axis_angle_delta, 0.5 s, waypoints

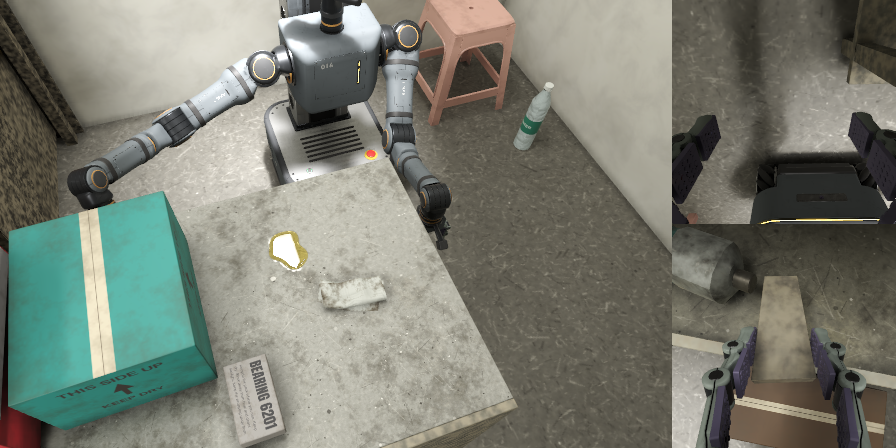R 535 -665 540, 62 11 -78, 17 -98 -1, 47. L 595 96 354, 0 0 -100, 0 -100 0, 106. Camera 1212 -388 1590, -52 18 -84, 32 95 1

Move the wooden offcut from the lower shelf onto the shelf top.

right position: -4.8 1.1 1.1; rotation: -0.13 0.93 -0.34 15.8; gripper: 3.8
left position: 0.0 0.0 0.0; rotation: -0.57 -0.80 -0.20 0.1
